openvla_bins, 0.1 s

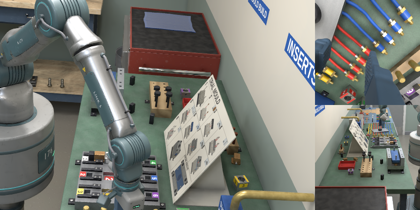R -92 319 1203, -11 87 49, -48 -48 74, 62. Base. Camera 967, 11 -87 -48

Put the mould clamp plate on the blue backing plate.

131 141 113 127 133 132 175 128 128 128
